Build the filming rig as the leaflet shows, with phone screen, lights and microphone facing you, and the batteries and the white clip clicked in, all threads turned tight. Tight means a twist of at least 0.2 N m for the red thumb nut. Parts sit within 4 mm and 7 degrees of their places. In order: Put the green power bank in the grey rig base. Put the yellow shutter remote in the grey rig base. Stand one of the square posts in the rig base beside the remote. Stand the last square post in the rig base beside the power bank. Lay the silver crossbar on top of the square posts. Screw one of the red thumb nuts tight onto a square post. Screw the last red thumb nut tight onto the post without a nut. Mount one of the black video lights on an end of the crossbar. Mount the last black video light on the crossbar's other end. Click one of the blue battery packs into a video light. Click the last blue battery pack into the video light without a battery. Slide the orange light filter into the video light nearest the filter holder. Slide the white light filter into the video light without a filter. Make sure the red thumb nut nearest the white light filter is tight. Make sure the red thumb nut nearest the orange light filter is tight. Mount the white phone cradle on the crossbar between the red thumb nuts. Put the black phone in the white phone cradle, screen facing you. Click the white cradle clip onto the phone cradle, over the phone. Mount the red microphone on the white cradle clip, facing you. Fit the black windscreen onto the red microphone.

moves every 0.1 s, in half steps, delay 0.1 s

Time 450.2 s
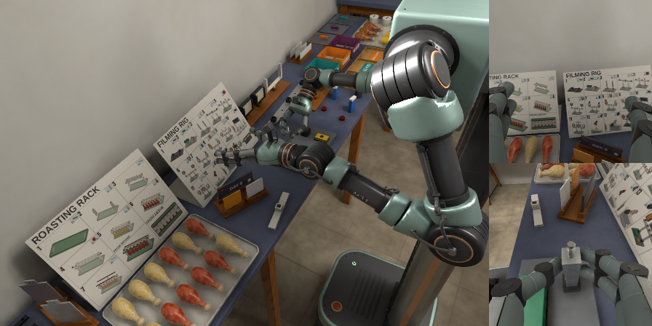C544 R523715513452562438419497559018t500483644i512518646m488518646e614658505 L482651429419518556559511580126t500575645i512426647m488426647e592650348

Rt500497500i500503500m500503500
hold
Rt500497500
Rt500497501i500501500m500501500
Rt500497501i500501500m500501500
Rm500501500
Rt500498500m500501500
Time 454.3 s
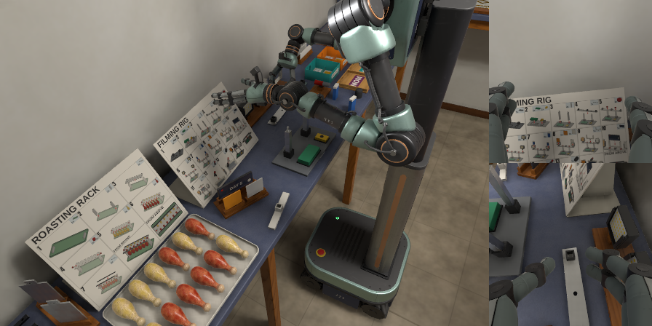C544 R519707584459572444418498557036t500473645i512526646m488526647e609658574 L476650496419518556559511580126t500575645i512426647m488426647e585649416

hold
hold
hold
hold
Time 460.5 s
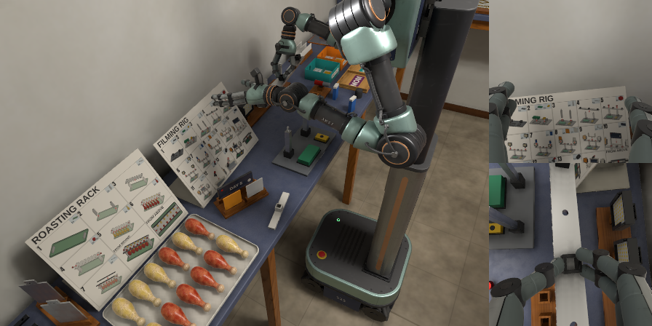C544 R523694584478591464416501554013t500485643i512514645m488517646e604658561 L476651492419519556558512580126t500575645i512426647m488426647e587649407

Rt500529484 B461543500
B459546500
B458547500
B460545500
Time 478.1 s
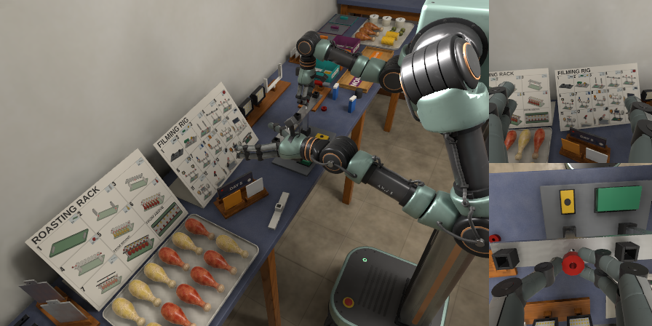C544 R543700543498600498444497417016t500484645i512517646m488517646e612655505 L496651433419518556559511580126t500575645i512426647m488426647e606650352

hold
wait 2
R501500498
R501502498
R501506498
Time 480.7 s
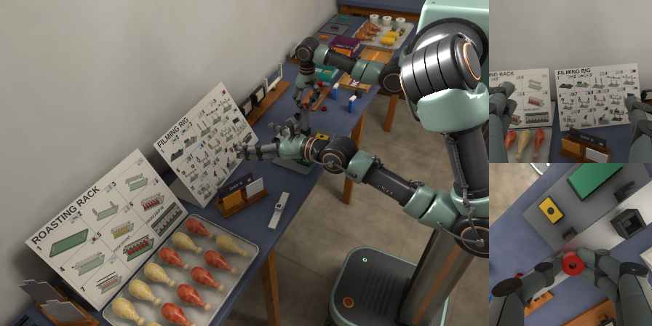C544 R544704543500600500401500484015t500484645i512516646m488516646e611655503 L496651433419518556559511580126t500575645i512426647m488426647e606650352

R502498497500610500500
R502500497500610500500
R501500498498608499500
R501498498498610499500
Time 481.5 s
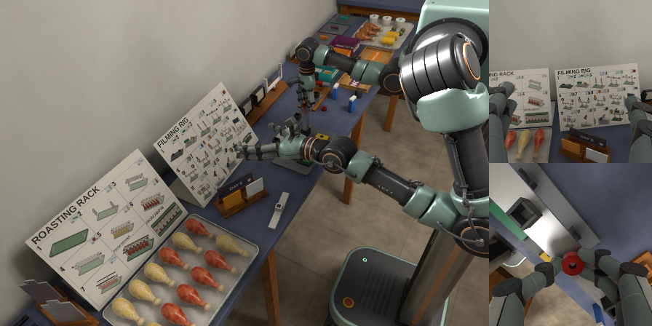C544 R543704542500600500487500599015t500484645i512516646m488516646e611655502 L496651433419518556559511580126t500575645i512426647m488426647e606650352

R501500498498610499500
R500500500498608499500
R500500500501610498500
R500500500501608498500
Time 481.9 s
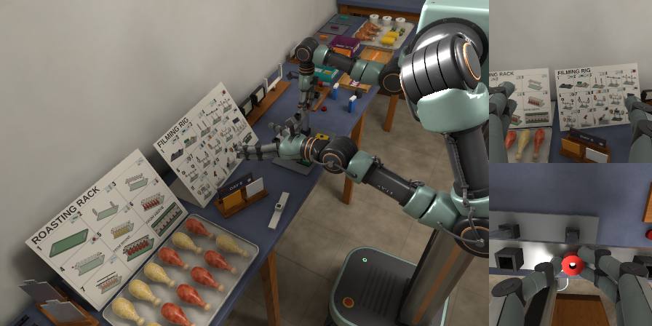C544 R543704542500600499563500577015t500484645i512516646m488516646e611655502 L496651433419518556559511580126t500575645i512426647m488426647e606650352

R500500500500608500500
R500500500500610500500
R502500501500608500500
R502500501500602500500
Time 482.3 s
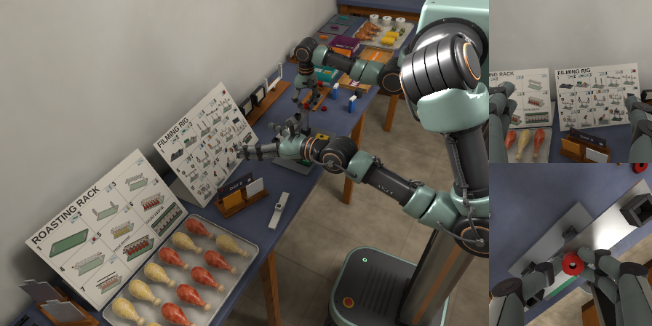C544 R542704542500600500600500509015t500484645i512516646m488516646e610655503 L496651433419518556559511580126t500575645i512426647m488426647e606650352

R501500498500564500500
R501500498500524500500
hold
hold
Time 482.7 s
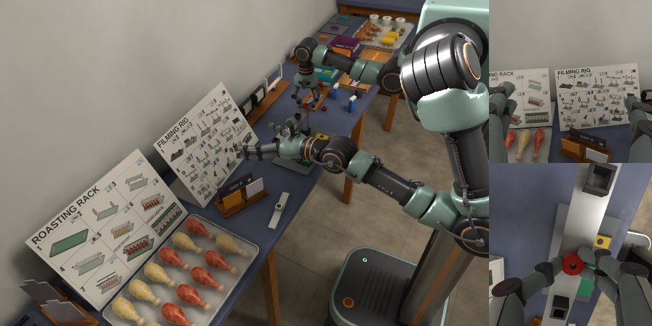C544 R542704543500600500595499470015t500484645i512516646m488516646e610655503 L496651433419518556559511580126t500575645i512426647m488426647e606650352

Rt500516493i500488495m500487495
Rt500505498i500496499m500496499
Rt500499500i500501500m500501500
Rt500498500i500502500m500502500
Rt500497500i500503500m500503500
Rt500497500i500504500m500504500
R501498498t500497500
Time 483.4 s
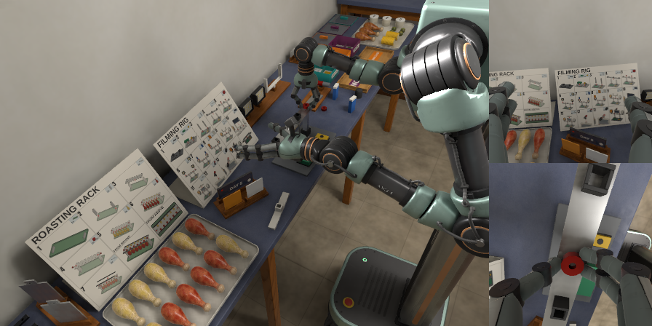C544 R542704543500600499595499470022t500480645i512520646m488519646e610655503 L496651433419518556559511580126t500575645i512426647m488426647e606650352

Rm500502500
Rt500498500m500501500
R503496500t500498500i500501500m500501500
R503496500500492500500i500501501m500501501
R501498498500454500500i500501501m500501501
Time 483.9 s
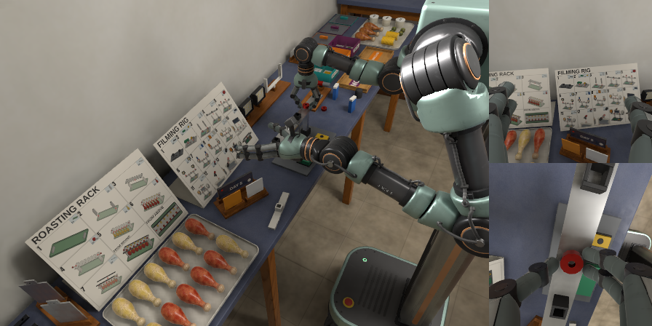C544 R542704542500600499596499470028t500477645i512522646m488522646e610655503 L496651433419518556559511580126t500575645i512426647m488426647e606650352

R501498498500412500500t500499500
R502498497499390502500
R504498498499386502500
R504498498500388503500
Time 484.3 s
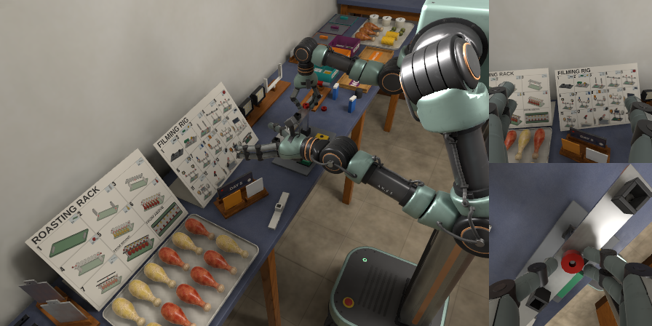C544 R542704542500600499594500533030t500476645i512523647m488523647e610655502 L496651433419518556559511580126t500575645i512426647m488426647e606650352

R504498498502388501500
R504498498500388500500
R503498500500388500500
R504498501499386502500
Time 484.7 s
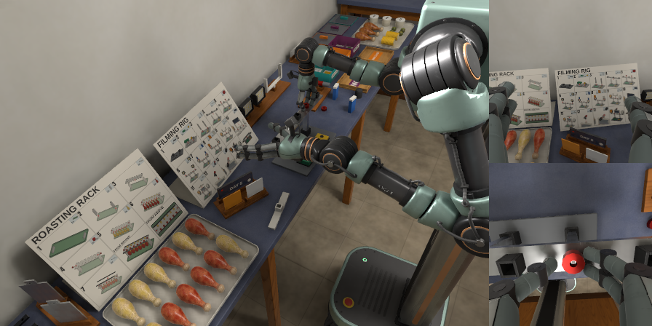C544 R543704542500600500539500592030t500476645i512523647m488523647e611655502 L496651433419518556559511580126t500575645i512426647m488426647e606650352

R504498501499388502500
R504498501500386500500
R503498500500388500500
R503498500499386502500
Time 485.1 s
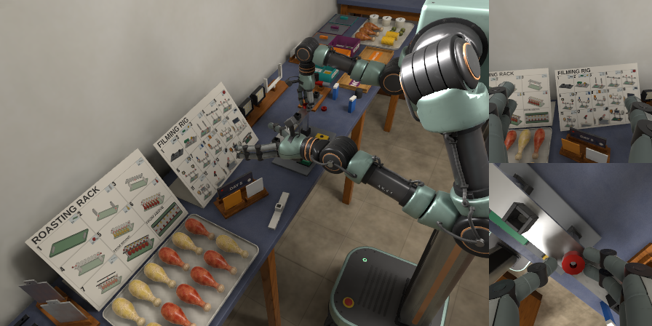C544 R543704542501600500458501591030t500476645i512523647m488523647e611655502 L496651433419518556559511580126t500575645i512426647m488426647e606650352

R502498501499390502500
R502498501500388500500
R502498501500388500500
R502498501499388502500
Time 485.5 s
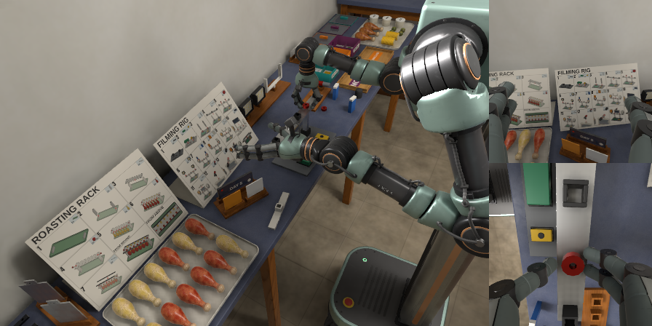C544 R543704542501600500405501530030t500476645i512523647m488523647e611655503 L496651433419518556559511580126t500575645i512426647m488426647e606650352

R502498501499386502500
R502498501502386501500
R502498501502390501500
R500498500500386500500
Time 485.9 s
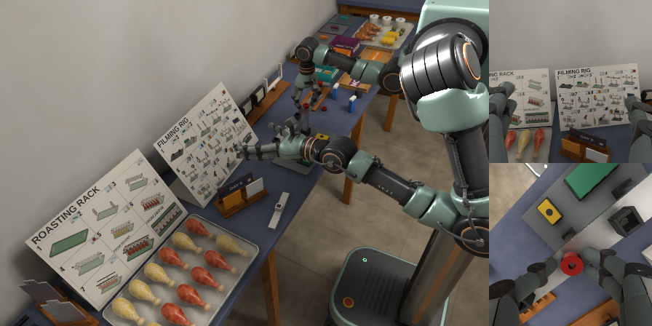C544 R543704543500600500413500450030t500476645i512523647m488523647e611655503 L496651433419518556559511580126t500575645i512426647m488426647e606650352

R500498500500386500500
R498500499499388502500
R500500497499386502500
R500498500500388500500
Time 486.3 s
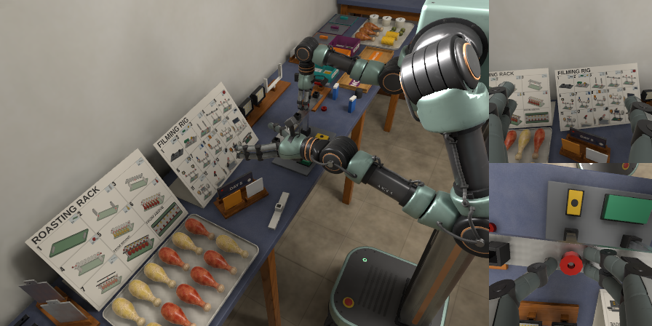C544 R543704543500600499479499402030t500476645i512523647m488523647e611655503 L496651433419518556559511580126t500575645i512426647m488426647e606650352

R501500498500388500500t500503501i500495500m500495500
R501500498500388500500t500504501m500494500
R500500497500392500500t500504500i500494500m500494500
R501498498500432500500t500506500i500494500m500495500
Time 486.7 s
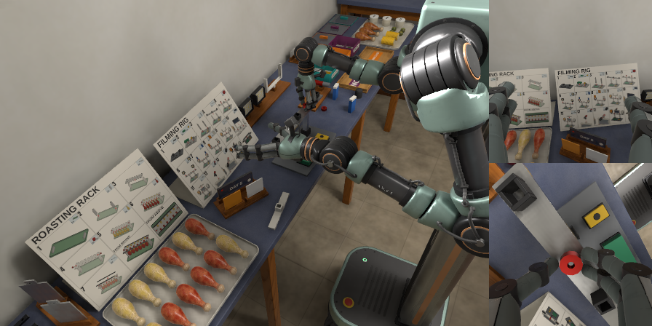C544 R543704543501600500558499418023t500479646i512519647m488519647e610655503 L496651433419518556559511580126t500575645i512426647m488426647e606650352

R501498498499482502500t500504499i500497499m500497499
R503498500500544500500t500511496i500492497m500492497
R504498501500588500500t500518492i500487494m500487494
R504498501500610500500t500520491i500485494m500485494
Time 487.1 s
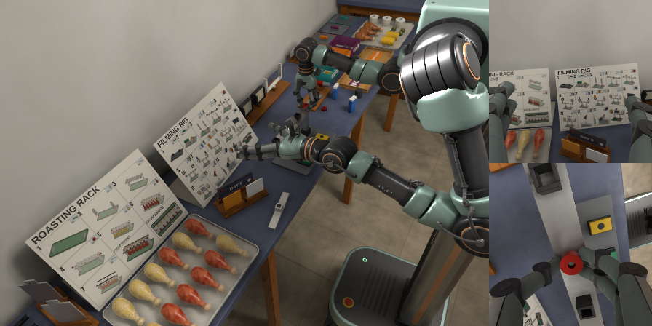C544 R543704543501600499555499417017t500482645i512516646m488515646e611655503 L496651433419518556559511580126t500575645i512426647m488426647e606650352

R503498500500612500500t500520491i500484494m500485494
R503498500501614498500t500520491i500484494m500485494
R504498498501614498500i500483493
R504496498500614500500t500521490m500484494
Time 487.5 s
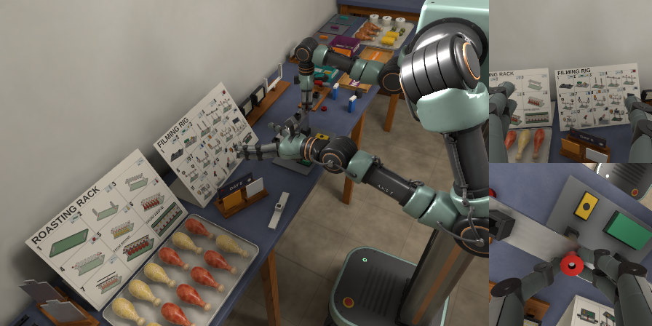C544 R543705543500600499476500403015t500483645i512516646m488515646e611655503 L496651433419518556559511580126t500575645i512426647m488426647e606650352

R504498498500612500500
R504498498501614498500i500483493
R504498498501612498500
R504498498500614500500
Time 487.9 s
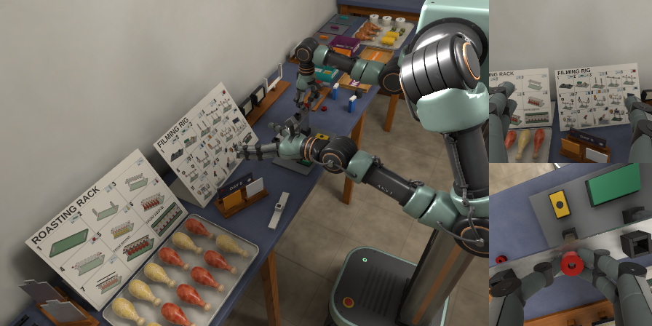C544 R543705543500600500412500452015t500483645i512516646m488514646e611655503 L496651433419518556559511580126t500575645i512426647m488426647e606650352

R504498498500614500500
R502498497500614500500
R502498497500614500500
R502496497500614500500
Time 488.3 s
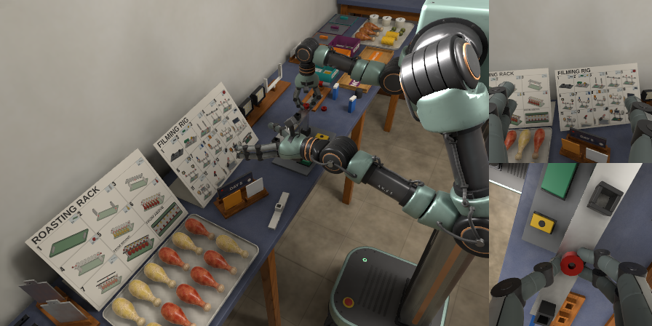C544 R543705543500600500406500533015t500483645i512516646m488514646e612656503 L496651433419518556559511580126t500575645i512426647m488426647e606650352

R501498496501612498500
R501498496501614498500
R501496496500612500500
R501498498500614500500
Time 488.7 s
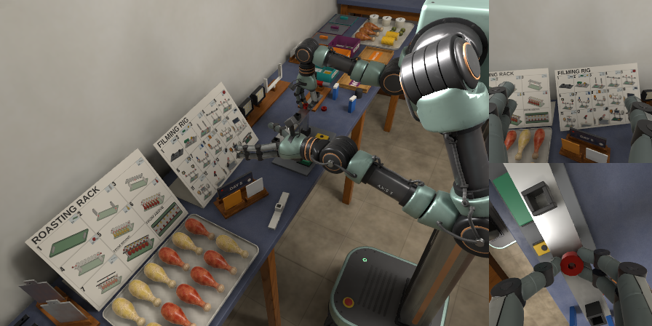C544 R543705542500600500461500592015t500483645i512516646m488514646e611656502 L496651433419518556559511580126t500575645i512426647m488426647e606650352

R498498499500614500500
R498498499500612500500
R500498497500612500500
R501498498500614500500
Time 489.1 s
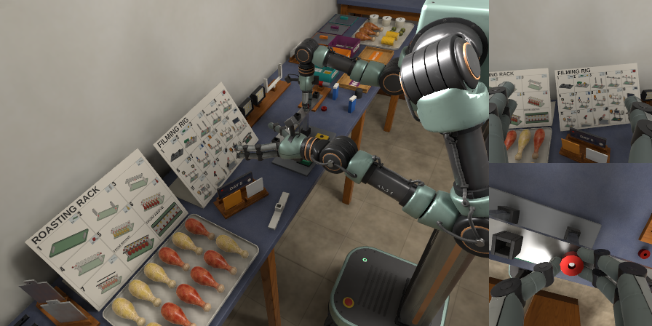C544 R543705542500600500542500591015t500483645i512516646m488514646e611655502 L496651433419518556559511580126t500575645i512426647m488426647e606650352

R500498500500612500500
R500498500500614500500
R500498500500614500500
R502498501500614500500
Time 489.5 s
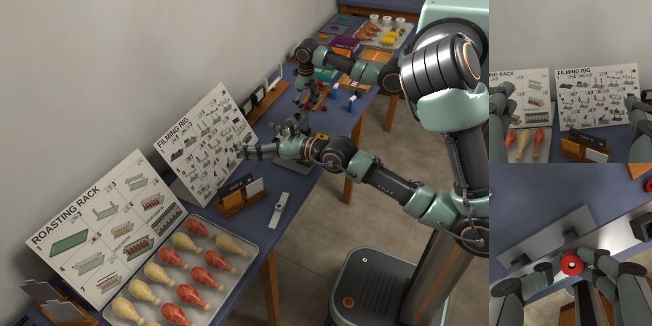C544 R543705542500600500595500530015t500483645i512516646m488514646e611655502 L496651433419518556559511580126t500575645i512426647m488426647e606650352

R502498501500604500500
R500498500500568500500
R501498498
R501498498500504500500
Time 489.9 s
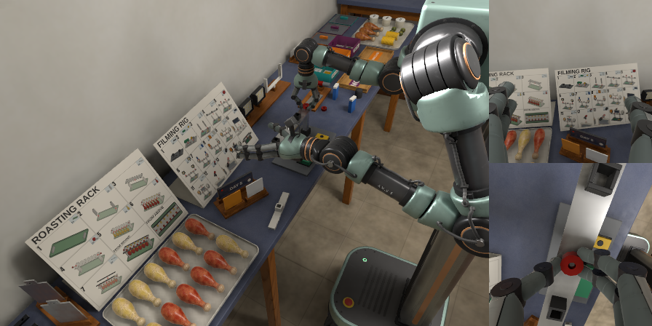C544 R542705543500600500596500470015t500483645i512516646m488514646e610655503 L496651433419518556559511580126t500575645i512426647m488426647e606650352

hold
Rt500517493i500487495m500488495
Rt500506498i500495499m500496499
Rt500499500i500501500m500501500
Rt500498500i500502500m500502500
Rt500497500i500503500m500503500
R503498500t500496500i500504500m500504500
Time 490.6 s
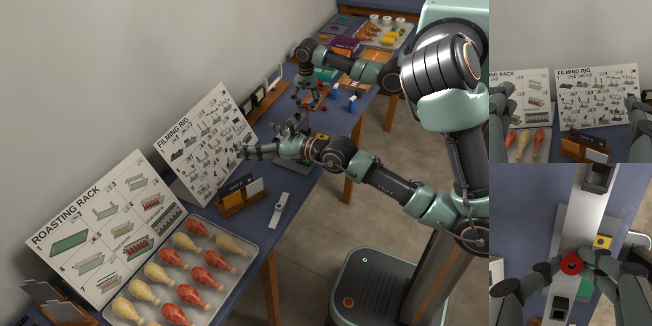C544 R542705542500600500595500470020t500480645i512518646m488517646e610655503 L496651433419518556559511580126t500575645i512426647m488426647e606650352

Rt500495500i500506500m500507500
Rt500497500
Rm500503500
Ri500501500
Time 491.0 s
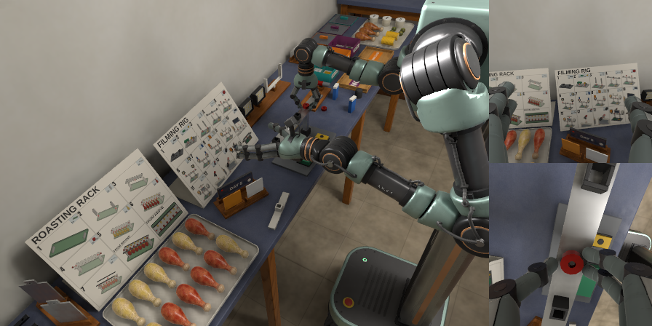C544 R542705542500600500595500470030t500476645i512523646m488523646e610655503 L496651433419518556559511580126t500575645i512426647m488426647e606650352

hold
hold
R501496498500492500500
R501496498500454500500
R502496497499412502500
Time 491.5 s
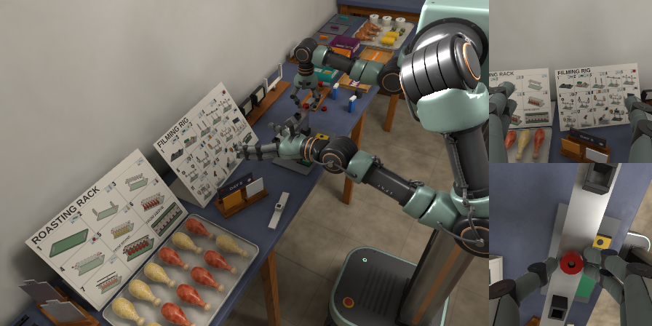C544 R542704542500600500599499483030t500476645i512524646m488523646e610655503 L496651433419518556559511580126t500575645i512426647m488426647e606650352

R502498497499392502500t500499500
R504498498500388500500
R504496498500386500500
R504496498499388502500
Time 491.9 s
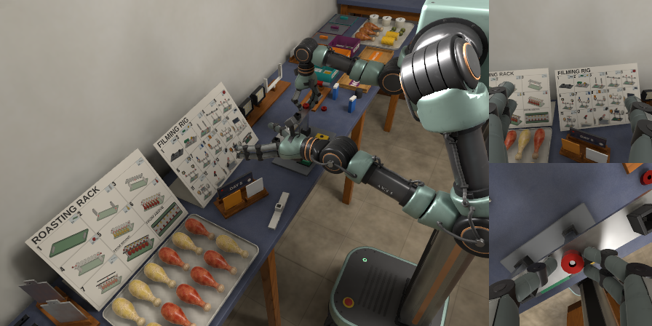C544 R543704542501600499580500560031t500475645i512524646m488523646e610655502 L496651433419518556559511580126t500575645i512426647m488426647e606650352

R504498498499388502500
R503498500500386503500
R503498500502388501500
R504498501500386500500
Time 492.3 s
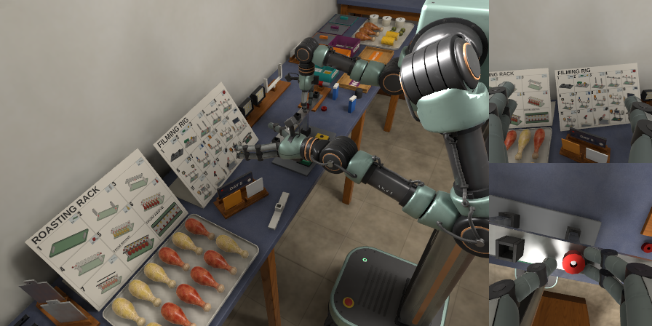C544 R543704542500600500509500600031t500475645i512524646m488523646e611655502 L496651433419518556559511580126t500575645i512426647m488426647e606650352

R504498501500386500500
R503498502499386502500
R503498500499388502500
R503498500500390500500
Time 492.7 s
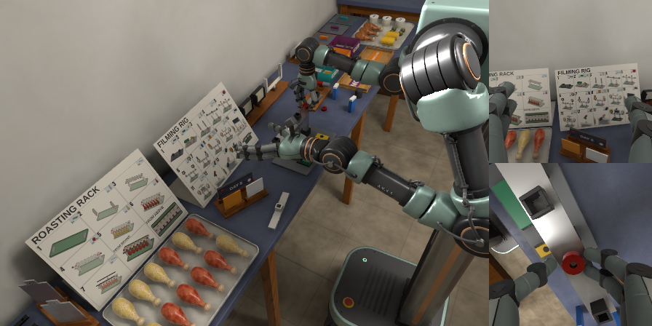C544 R543704542500600499433501574031t500475645i512524646m488523646e611655502 L496651433419518556559511580126t500575645i512426647m488426647e606650352

R503498500500388500500
R502498501499386502500
R500498503499386502500
R500498503500386500500
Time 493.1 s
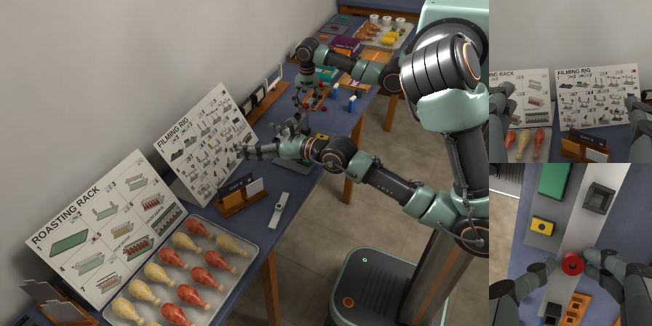C544 R543704543500600499400500500031t500475645i512524646m488523646e611655503 L496651433419518556559511580126t500575645i512426647m488426647e606650352

R502498501502386501500
R500498500499388502500
R500498500500388500500
R500498500500388500500
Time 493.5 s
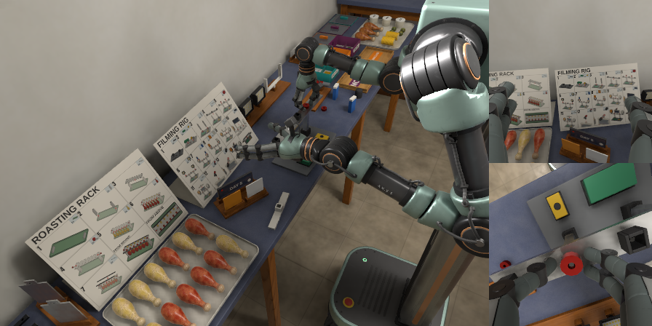C544 R543704543500600500433500426031t500475645i512524646m488523646e611655503 L496651433419518556559511580126t500575645i512426647m488426647e606650352

R501500498500388500500
R500498500499386502500
R500498497499388502500
R501500498500390500500t500504500i500496500m500496500
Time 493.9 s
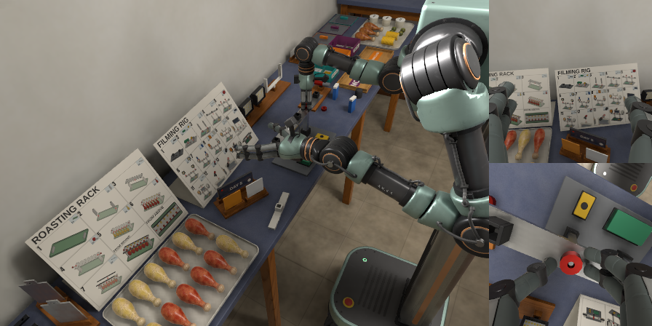C544 R543704543500600499510499400031t500475645i512524646m488523646e611655503 L496651433419518556559511580126t500575645i512426647m488426647e606650352

R501500498502388501500
R500500497499396502500t500504500i500496500m500496500
R500500497500434500500t500504500i500496500m500496500
R501498498500482500500t500504500i500496500m500496500
